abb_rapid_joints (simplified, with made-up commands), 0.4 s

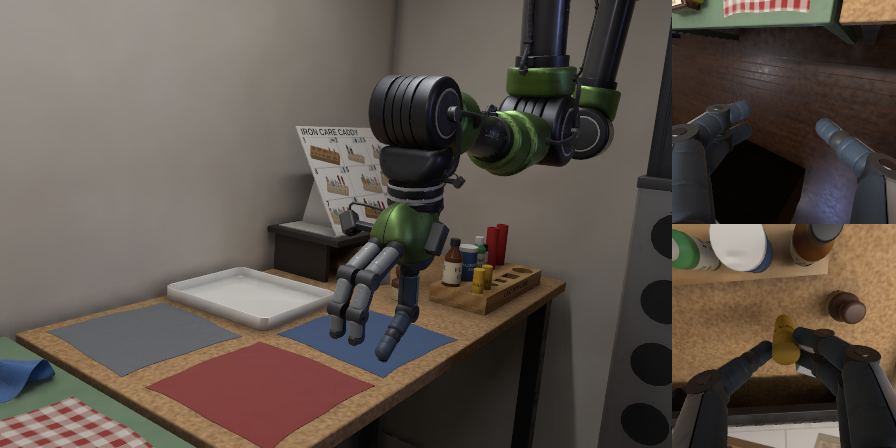R joints -6 -2 95 -40 -96 -87, 448 -251 966, 0 0 -100, -1 100 0, 16, tips 0 -17 145, 12 16 146, -12 15 147. L joints 88 -16 115 0 -107 0, 94 553 1002, 2 52 -86, -3 -86 -52, 60, tips 0 39 145, 12 -38 146, -12 -38 146. Torso joints 845. Base. Camera -210 1039 1226, 58 -79 -19, -80 -60 6
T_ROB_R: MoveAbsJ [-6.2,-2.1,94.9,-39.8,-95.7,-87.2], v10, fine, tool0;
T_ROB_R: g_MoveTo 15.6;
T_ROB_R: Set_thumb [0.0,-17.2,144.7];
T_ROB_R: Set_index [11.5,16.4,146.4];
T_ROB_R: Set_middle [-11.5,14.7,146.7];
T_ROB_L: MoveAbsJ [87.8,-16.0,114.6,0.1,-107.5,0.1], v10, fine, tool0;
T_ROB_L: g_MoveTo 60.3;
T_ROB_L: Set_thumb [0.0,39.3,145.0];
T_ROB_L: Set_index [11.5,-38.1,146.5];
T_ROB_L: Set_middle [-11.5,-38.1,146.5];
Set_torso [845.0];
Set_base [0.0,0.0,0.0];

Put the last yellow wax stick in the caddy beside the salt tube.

T_ROB_R: MoveAbsJ [-4.9,-7.6,109.7,-40.8,-102.3,-94.0], v150, fine, tool0;
T_ROB_R: g_MoveTo 1.2;
T_ROB_R: Set_thumb [0.0,-7.5,141.1];
T_ROB_R: Set_index [11.5,8.4,143.6];
T_ROB_R: Set_middle [-11.5,5.7,143.7];
T_ROB_L: MoveAbsJ [87.9,-16.0,114.6,0.1,-107.5,0.0], v10, fine, tool0;
T_ROB_L: g_MoveTo 60.7;
T_ROB_L: Set_thumb [0.0,39.5,145.0];
T_ROB_L: Set_index [11.5,-37.9,146.5];
T_ROB_L: Set_middle [-11.5,-37.9,146.5];
